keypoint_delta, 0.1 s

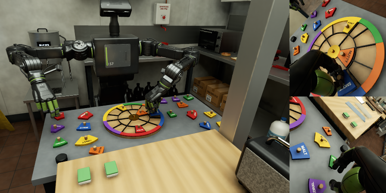R -388 423 693, 4 100 -3, 65 -5 -76, 22, tips 15 28 124, 24 65 125, 6 65 125, -10 40 66, -21 39 60. L 60 469 828, 12 99 3, 97 -12 21, 3, tips 15 -37 124, 23 -57 125, 6 -53 125, -10 -42 56, -22 -42 51. Base. Camera 522, 1 43 90, 100 -3 0

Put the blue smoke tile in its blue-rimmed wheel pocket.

R500500500500500500500500500t500500500m500500500l500500499 L504503501493501499502499501t500491497i499506498m500504498r500500500l501501501 B500500500
